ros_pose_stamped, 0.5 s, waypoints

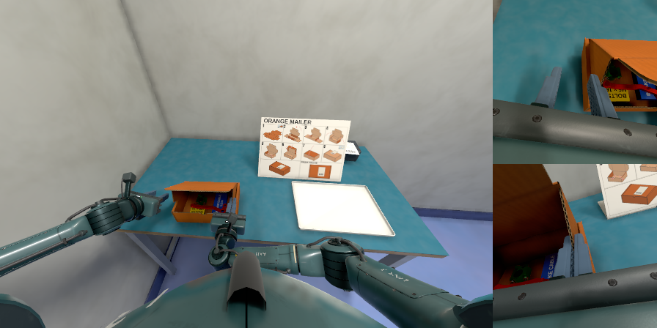R 482 52 105, 99 -8 -11, -8 -100 -4, 2. L 479 315 149, 79 -7 -61, -18 -98 -12, 37. Base. Head 0 42. Camera 113 0 629, 74 0 -67, 0 -100 0
right_pose: {position: {x: 0.4825, y: 0.0518, z: 0.1050}, orientation: {x: 0.744, y: -0.045, z: 0.667, w: 0.012}}
right_gripper: {position: 0.0020}
left_pose: {position: {x: 0.4786, y: 0.3147, z: 0.1492}, orientation: {x: -0.891, y: 0.110, z: -0.441, w: 0.013}}
left_gripper: {position: 0.0374}
base: {forward: 0.0000, left: 0.0000, turn_left: 0.000}
head: {pan: 0.001, tilt: 0.732}

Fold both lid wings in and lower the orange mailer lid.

right_pose: {position: {x: 0.4839, y: 0.0506, z: 0.1044}, orientation: {x: 0.742, y: -0.046, z: 0.668, w: 0.019}}
right_gripper: {position: 0.0001}
left_pose: {position: {x: 0.5050, y: 0.3328, z: 0.1997}, orientation: {x: -0.885, y: 0.375, z: -0.270, w: 0.059}}
left_gripper: {position: 0.0717}
base: {forward: 0.0001, left: 0.0000, turn_left: 0.000}
head: {pan: 0.003, tilt: 0.731}
